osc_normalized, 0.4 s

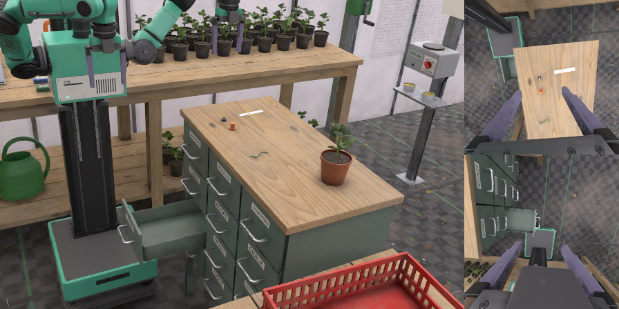R 391 5 1137, 0 0 -100, 0 -100 0, 80. L 316 424 1174, 0 0 -100, 0 100 0, 80. Camera 1737 -278 1669, -77 40 -49, 44 90 6

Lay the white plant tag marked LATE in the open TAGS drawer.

[-0.002, -0.001, 0.002, 0.000, 0.000, 0.000, -1.00, 0.001, 0.032, -0.056, 0.030, 0.028, -0.139, -0.10]
